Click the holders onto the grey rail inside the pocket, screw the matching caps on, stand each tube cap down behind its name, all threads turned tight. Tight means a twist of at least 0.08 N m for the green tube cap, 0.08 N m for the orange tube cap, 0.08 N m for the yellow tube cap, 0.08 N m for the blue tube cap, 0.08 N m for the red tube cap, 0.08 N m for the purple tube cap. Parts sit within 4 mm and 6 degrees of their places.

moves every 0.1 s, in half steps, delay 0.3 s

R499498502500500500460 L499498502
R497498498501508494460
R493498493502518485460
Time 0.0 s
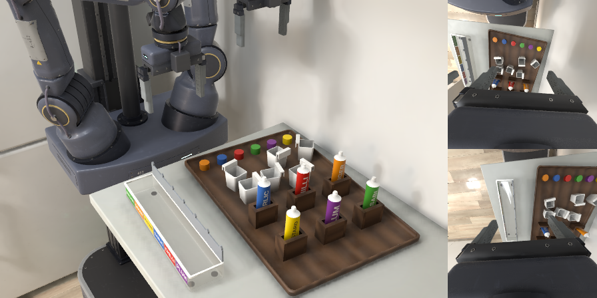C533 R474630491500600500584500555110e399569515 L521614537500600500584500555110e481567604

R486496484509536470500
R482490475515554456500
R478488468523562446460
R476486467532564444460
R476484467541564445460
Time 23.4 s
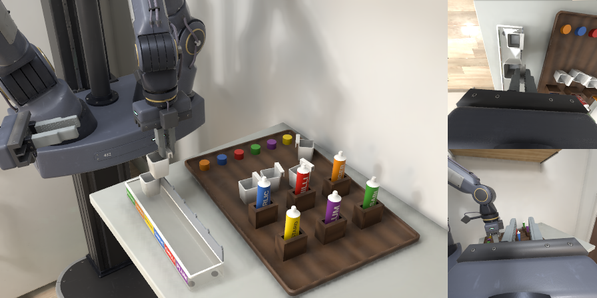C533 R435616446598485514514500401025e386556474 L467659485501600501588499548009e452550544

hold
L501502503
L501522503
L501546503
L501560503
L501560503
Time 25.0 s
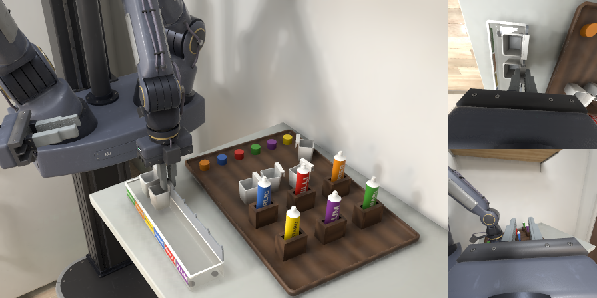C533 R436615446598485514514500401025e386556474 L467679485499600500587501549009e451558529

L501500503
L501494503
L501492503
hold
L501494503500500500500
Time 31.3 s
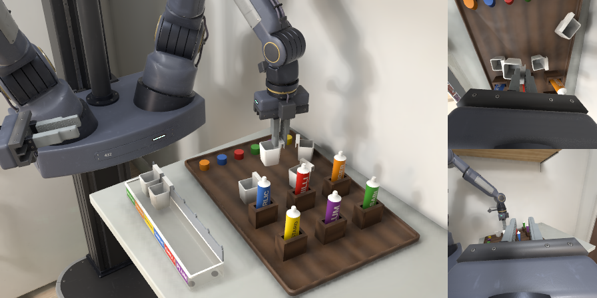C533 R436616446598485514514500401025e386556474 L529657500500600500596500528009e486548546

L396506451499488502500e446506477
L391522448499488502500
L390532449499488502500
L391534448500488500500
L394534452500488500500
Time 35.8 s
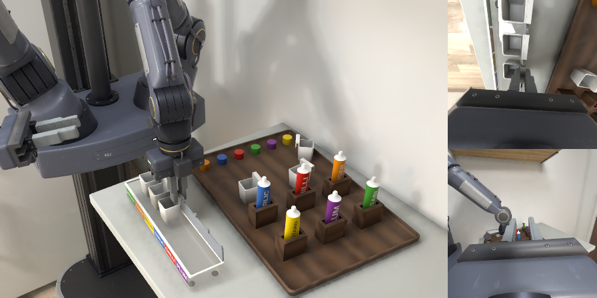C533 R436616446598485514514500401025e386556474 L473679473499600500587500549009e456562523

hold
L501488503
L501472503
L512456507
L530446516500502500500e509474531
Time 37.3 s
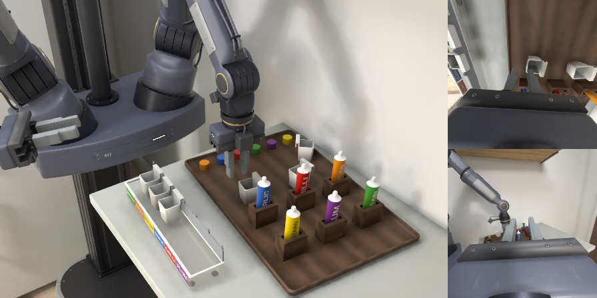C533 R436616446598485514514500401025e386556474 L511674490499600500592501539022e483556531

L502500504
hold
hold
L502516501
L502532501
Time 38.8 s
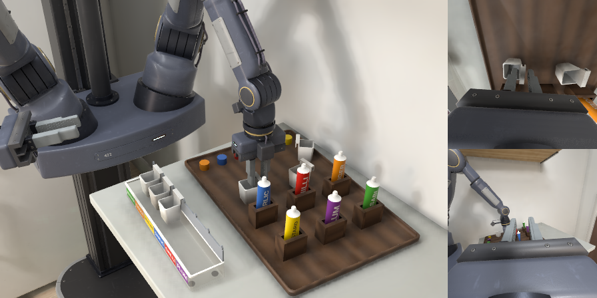C533 R436616446598485514514500401025e386556474 L518683492500600500592500539022e487560526

hold
L499494502
L497476501
L493452496
L475428480500498500500
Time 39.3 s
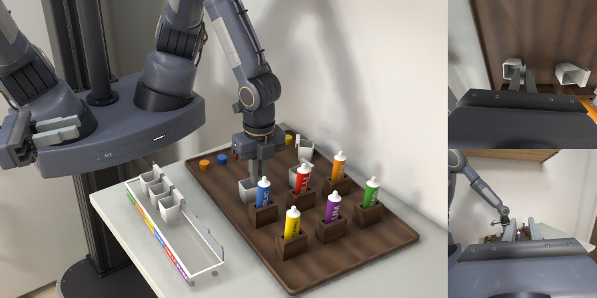C533 R436616446598485514514500401025e386556474 L518683492500600500592500539009e487560526

L454416465500496500500
L430422446500494500500
L412438430500492500500e432496496
L402450419502490501500e429508482
L400458418500492500500e436516478
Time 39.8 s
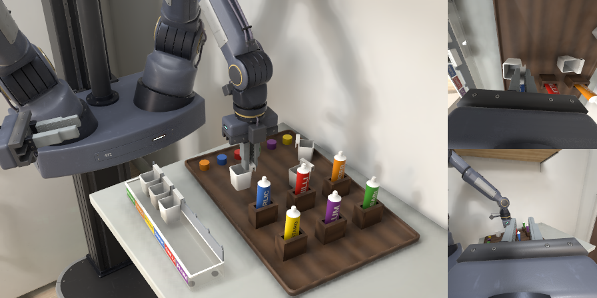C533 R436616446598485514514500401025e386556474 L511667487500600499591500540009e480554533

L407474427499492502500e446522474
L419492437499492502500
L444516457
L475532480
L493524496
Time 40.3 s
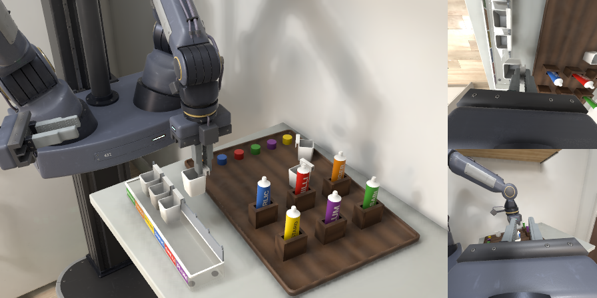C533 R436616446598485514514500401025e386556474 L485656466500600500588500548009e463556530

L501508503
hold
hold
L501524503
L501548505
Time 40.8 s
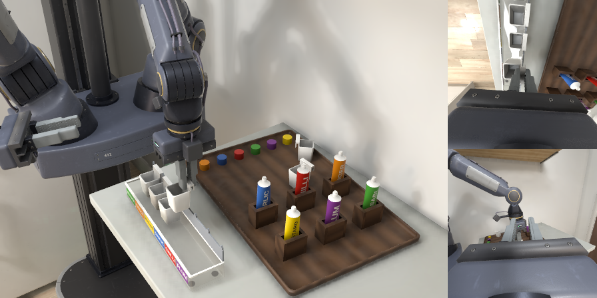C533 R436616446598485514514500401025e386556474 L480661461500600500587500549009e459560524

L501560505
L501558503
L501550503500500500500
L501542503
L501532503
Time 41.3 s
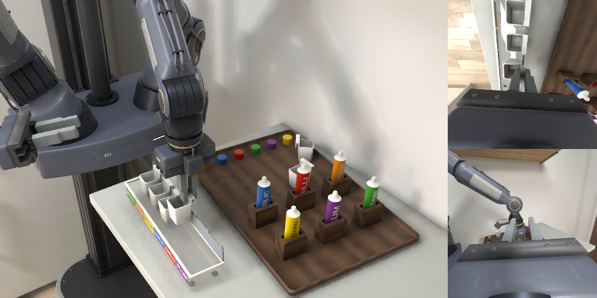C533 R436616446598485514514500401025e386556474 L480671462500600500587500549009e459563521

L501526503
L501524503
L501530503
L501532503
L501528503
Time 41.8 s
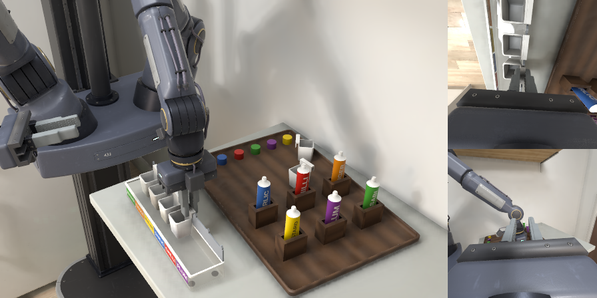C533 R436615446598485514514500401025e386555474 L480679462499600499587501549009e460568516

L501518503
L501506503
L500498504
L501492503
hold
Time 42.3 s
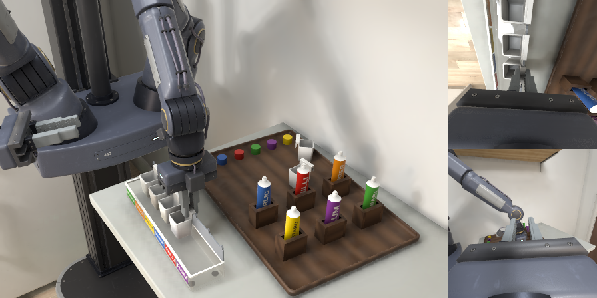C533 R436616446598485514514500401025e386556474 L480679462500600500587501549009e460568516

hold
hold
hold
L498498503
L498502503
hold
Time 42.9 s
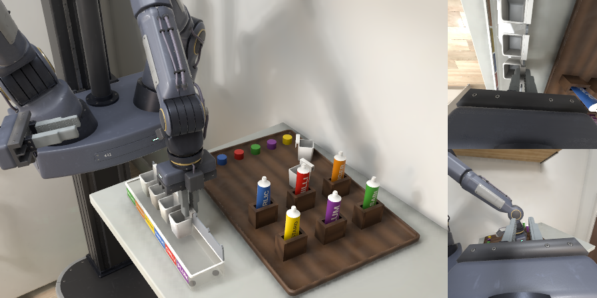C533 R436616446598485514514500401025e386556474 L480679462501600500587499549009e459568516

L501500503
hold
hold
L501500503500500500513
hold
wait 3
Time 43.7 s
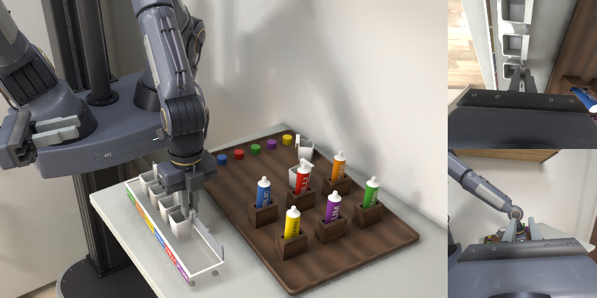C533 R436616446598485514514500401025e386556474 L480679462500600500587500549009e460568516

hold
L501488503e492498502
L501466503
L511444509
L530430523500498500500
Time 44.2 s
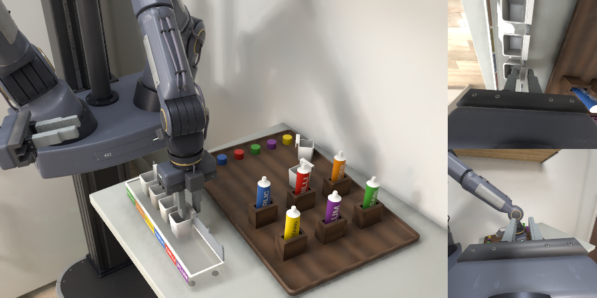C533 R436616446598485514514500401025e386556474 L480679462500600500587500549022e460568516

L558438540
L584468558500496500500
L603496570
L608512573500496500500e559488515
L610520574500496500500e559496510
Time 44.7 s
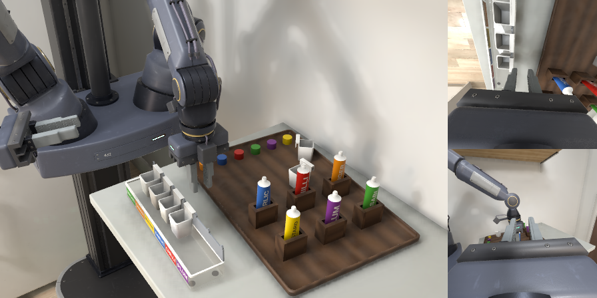C533 R436616446598485514514500401025e386555474 L488665467500600500587500550022e462560524

L610522577501496498500
L610522577501496498500
L611520575500496500500
L608520573500496500500
L606520572500496500500
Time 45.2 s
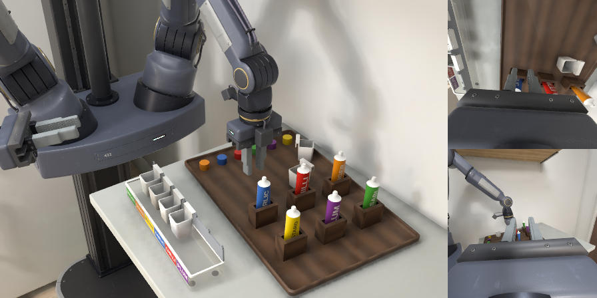C533 R436616446598485514514500401025e386556474 L521670488500600500585500553022e483556530

L591518562
L567514548499498497500
L537506527499498497500e520510498
L514500511
hold
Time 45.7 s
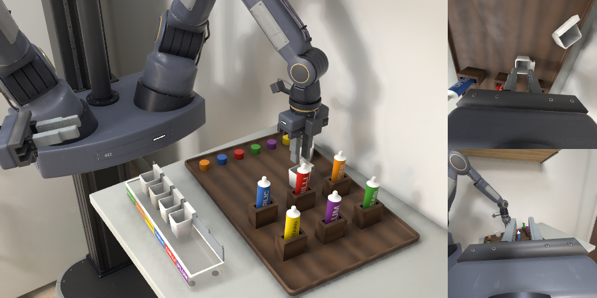C533 R436616446598485514514500401025e386556474 L545675504499600500583501556022e499559534

hold
hold
L497516501
L498534499500498500500
L500536500
L499526502
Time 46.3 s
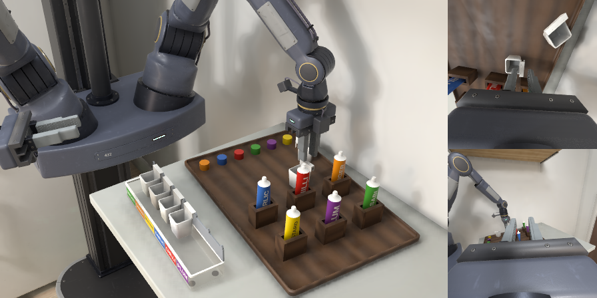C533 R436616446598485514514500401025e386556474 L548675506500600500583500556022e501560534

L499514502
hold
L499498502500500500500
hold
L501498503500500500478
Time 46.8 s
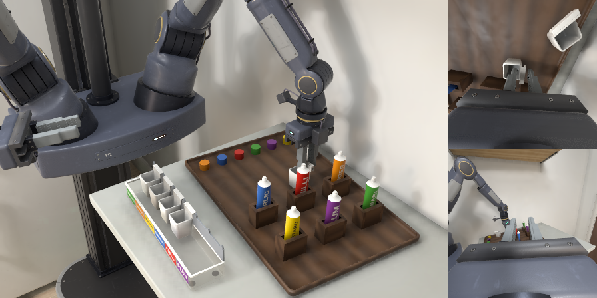C533 R436616446598485514514500401025e386555474 L548683506500600500582500557022e504563530

hold
hold
hold
hold
hold
L499496502
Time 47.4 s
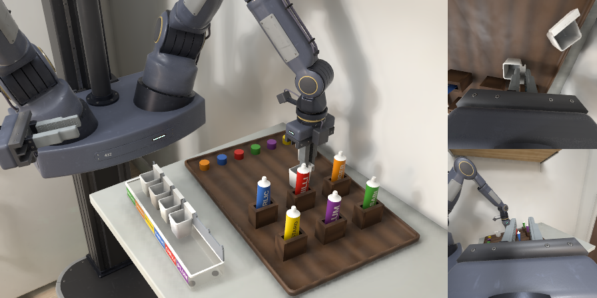C533 R436616446598485514514500401025e386556474 L548683506500600500582500557009e504563530

L499478502
L497456501
L495428497
L489412491
L476404478
L461412467500502500500
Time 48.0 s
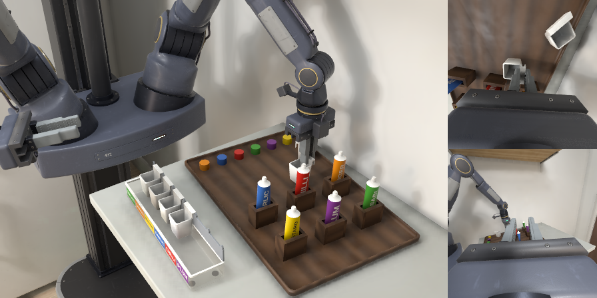C533 R436616446598485514514500401025e386556474 L547676506500600500582500557009e502561532

L444422450500504500500e446478512
L430436438e445488497
L418454427502504501500e448496485
L411470423e454502476
L407482418500504500500e453508469
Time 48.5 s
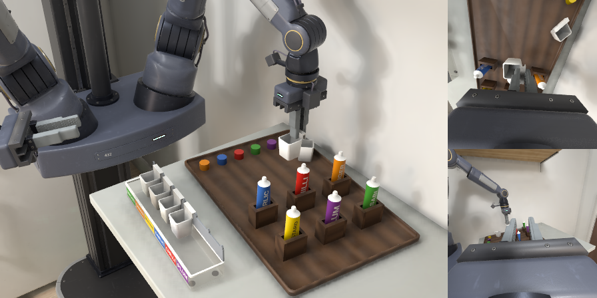C533 R436616446598485514514500401025e386556474 L538654496500600500583500556009e490552540

L405490414497504501500e452516464
L405494414499504502500
L405496414499504502500
L405500414500506500500
L407510418
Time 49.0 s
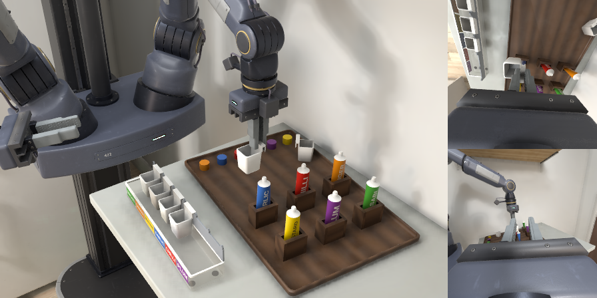C533 R436616446598485514514500401025e386556474 L513647474500600500585500553009e477553534

L421536430497504501500
L441558447
L463562468e478540459
L486550489
L498528499
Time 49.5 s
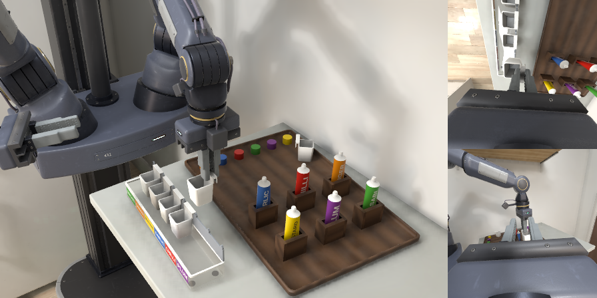C533 R436616446598485514514500401025e386556474 L488654452500600500587500549009e465564520

L501508503500500500500
hold
hold
hold
hold
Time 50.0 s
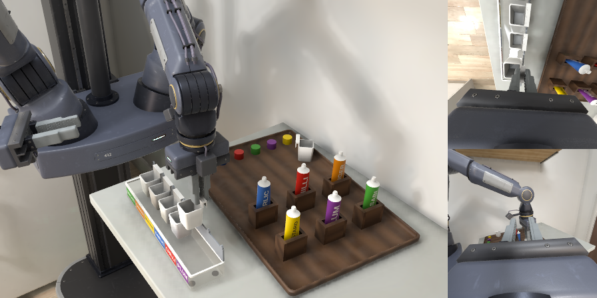C533 R436616446598485514514500401025e386556474 L486661450500600500587500549009e463567516

L502498504
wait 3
L502520504
L502540504
L502556504
L501556503
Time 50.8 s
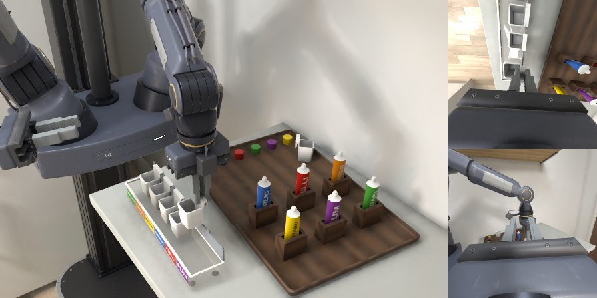C533 R436616446598485514514500401025e386556474 L487661450500600500587500549009e463567516

L501550503
L501540503
L501532503
L500528504
L501522503
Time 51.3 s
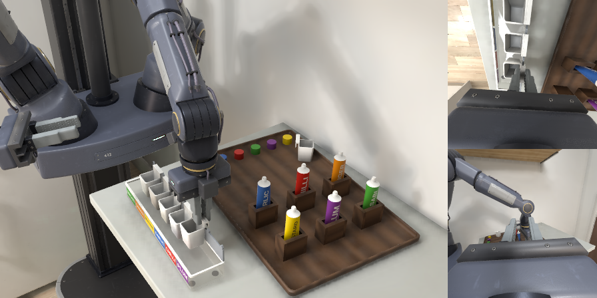C533 R436616446598485514514500401025e386556474 L487676450500600500587500549009e464573511

L501528503
L501530503
L501528503500500500500
L501518503
L501506503
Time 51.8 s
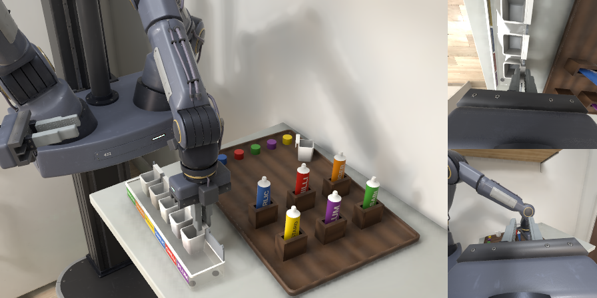C533 R435615446598485514514500401025e386556474 L487678450500600500587500549009e464575510

L501498503
L501492503
hold
hold
hold
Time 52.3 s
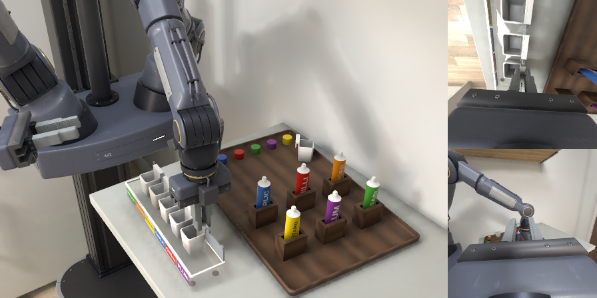C533 R436616446598485514514500401025e386556474 L487678450500600500587500549009e464574510

hold
L501498503
L501502503
hold
hold
hold
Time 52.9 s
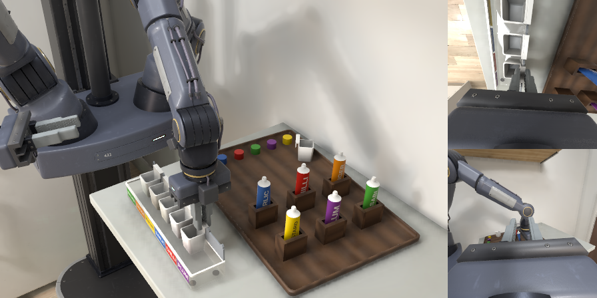C533 R436616446598485514514500401025e386556474 L487678450500600500587500549009e464574510

L500500504500500500513
hold
hold
hold
hold
hold
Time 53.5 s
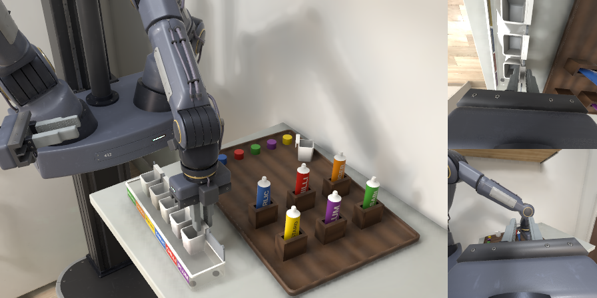C533 R436616446598485514514500401025e386556474 L487678450500600500587500549021e464574510

L501488503
L501470503
L505448510500502500500e497476520
L518430525500506500500e504460533
L534434549500512500500e515450544
L552458576500518500500
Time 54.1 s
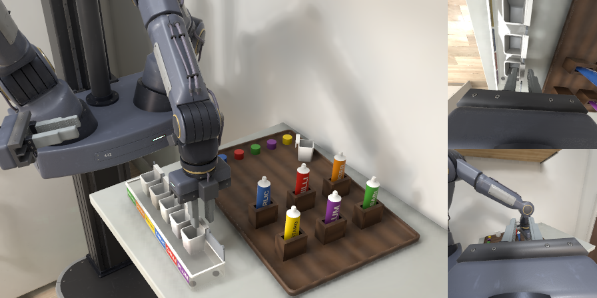C533 R436616446598485514514500401025e386556474 L487674450500600500587500549022e464573511

L564486595500520500500
L572504605500522500500
L572514605500524500500
L571516602500524500500
L571516602502524501500e552480541
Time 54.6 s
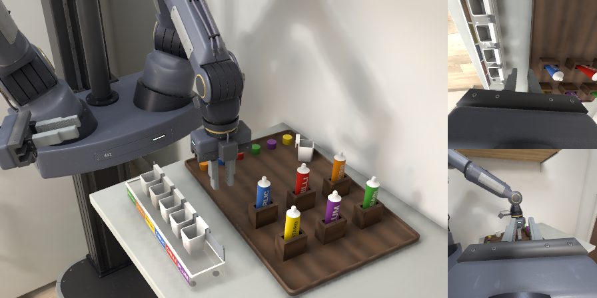C533 R436616446598485514514500401025e386556474 L501664470500600500594500534022e473558526

L572518605503524499500
L570518604501522498500
L572516605500522500500
L570516604500524500500
L570516604500524500500
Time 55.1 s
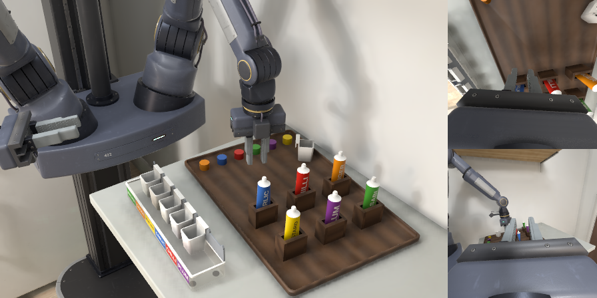C533 R436616446598485514514500401025e386556474 L519669494500600500599500515022e485553536

L570516604500524500500
L568516600501522498500
L558514585501520498500e537506532
L541510563501514498500
L523504535500508500500
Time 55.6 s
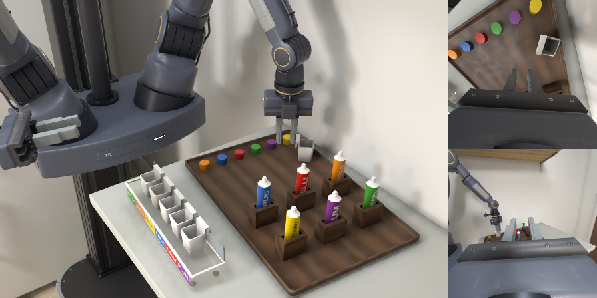C533 R436616446598485514514500401025e386556474 L538673522499600500600501493022e501551550

L509500515
hold
hold
hold
hold
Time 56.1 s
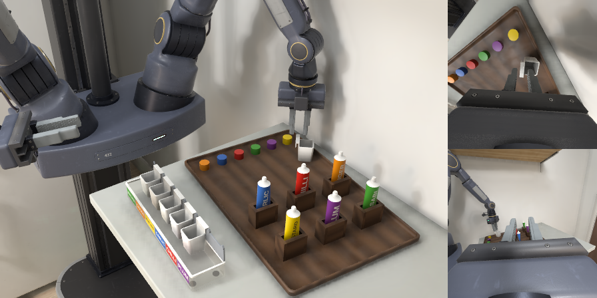C533 R436616446598485514514500401025e386556474 L546675533499600500599501484022e508552556

hold
L497500501
hold
L497500501
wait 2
L500516500
L500532500
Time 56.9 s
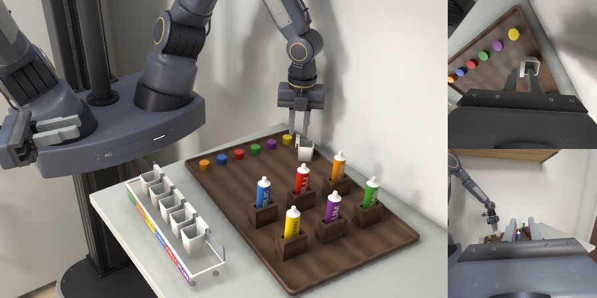C533 R436616446598485514514500401025e386556474 L545675533500600500599500484022e508552556

L499536502
L499526502
L499514502
hold
hold
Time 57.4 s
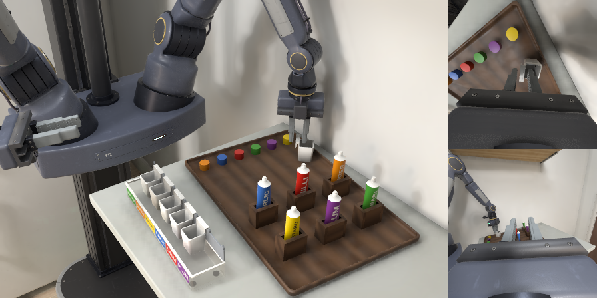C533 R436616446598485514514500401025e386556474 L546681532499600500599501485022e511555553

hold
L499500502500500500478
hold
hold
L499498502
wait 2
L497488501
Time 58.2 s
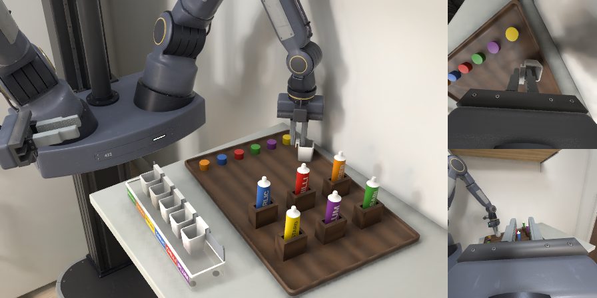C533 R436616446598485514514500401025e386556474 L546683532499600500599501484010e512556552

L497470501500502500500
L496444495501506498500
L492420483499514497500
L480410467500524500500
L469412451500538500500
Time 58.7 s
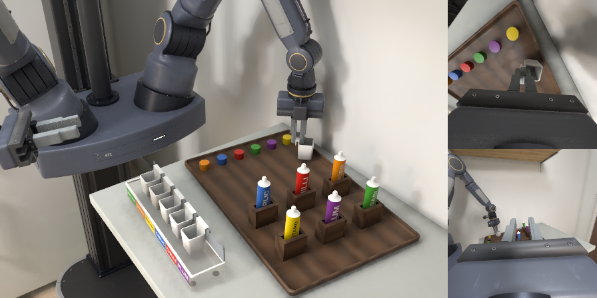C533 R436616446598485514514500401025e386556474 L545679532500600500599500483009e508553555

L462424432500552500500
L456438419500562500500
L449452408502570501500e485498479
L444462400499576502500e486502461
L441472396499578502500
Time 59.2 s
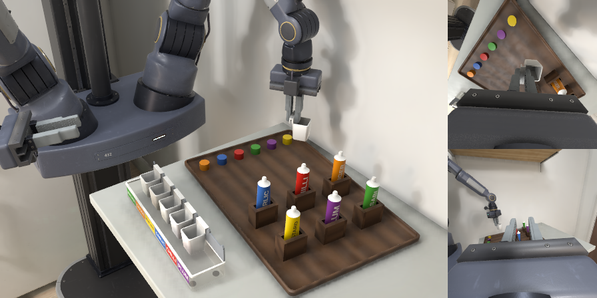C533 R436616446598485514514500401025e386556474 L538657519500600500588500452009e499547564

L437478392499582502500
L439482393500582500500
L441482394498582499500
L438482390497584501500
L438482390499584502500
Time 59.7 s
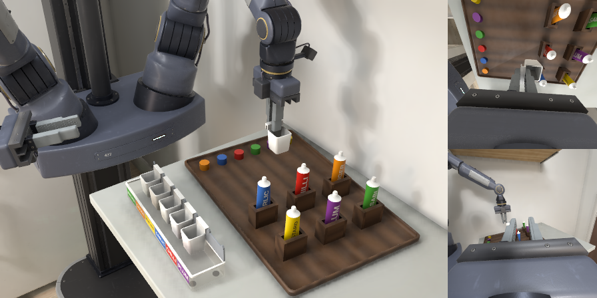C533 R436616446598485514514500401025e386556474 L524649494500600501540501409009e497548554

L439484393499582502500
L441486394497582501500
L441498394497582501500e484550418
L444516403498576499500
L451540416500566500500
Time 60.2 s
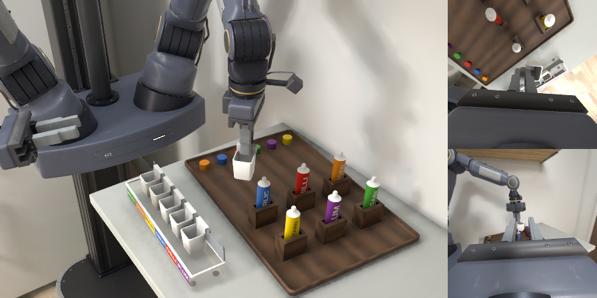C533 R436616446598485514514500401025e386556474 L508645465500600501466501406009e496556536

L466564437499550502500
L480574460497532501500
L492562483497514501500
L497538498498506499500
L501514503
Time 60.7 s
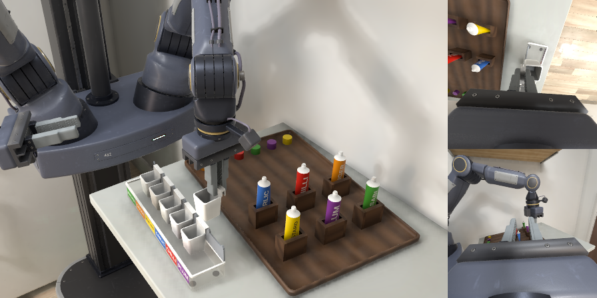C533 R436616446598485514514500401025e386555474 L494652441500600501416500445009e492571516

L501502503
hold
hold
hold
hold
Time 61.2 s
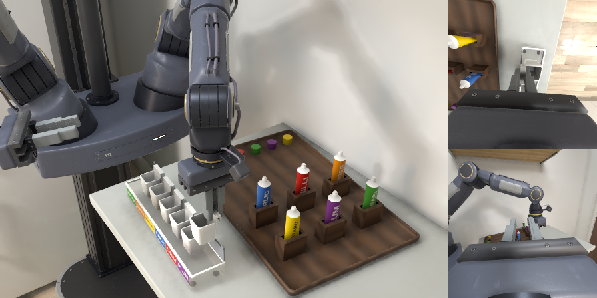C533 R436616446598485514514500401025e386555474 L493661438500600500413500451009e492576512

L501496505
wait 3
L503506502
L505516503498500499500
L505528503
L502536504
L501550503
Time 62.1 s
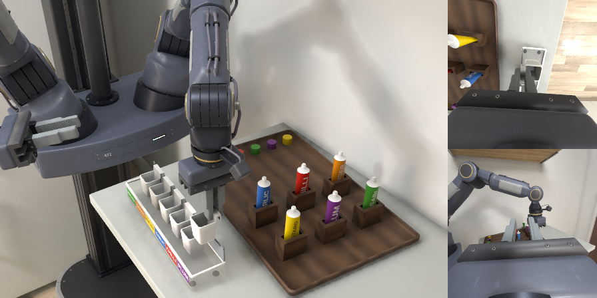C533 R436616446598485514514500401025e386555474 L493662438500600500413500451009e493576512

L501558503
L501552503
L501540503
L501530503
L501528503
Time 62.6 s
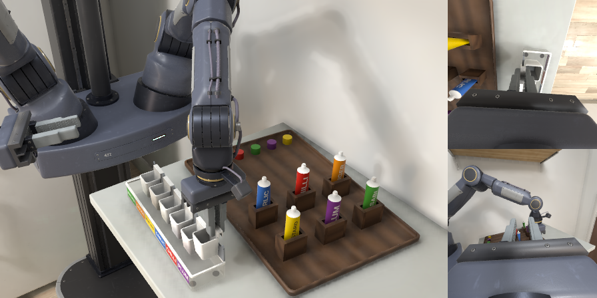C533 R436616446598485514514500401025e386555474 L494673438501600500413500451009e493580509

L500524504
L500530504
L501532505
L501530505
L501520505
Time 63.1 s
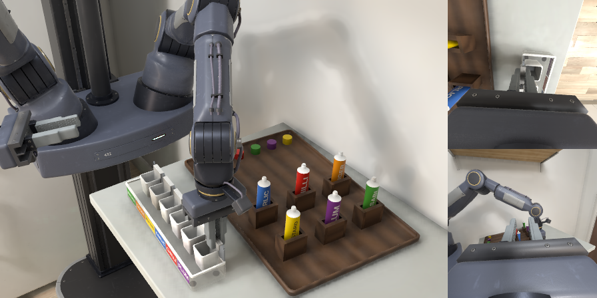C533 R436615446598485514514500401025e386555474 L494679438500600499413500451009e494583507

L501508505
L500500504
L500494504
hold
hold
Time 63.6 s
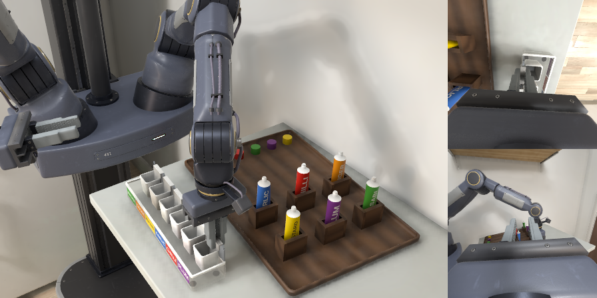C533 R436616446598485514514500401025e386556474 L494679438500600499413500451009e494583508

hold
hold
L501498503
L501502503
hold
hold
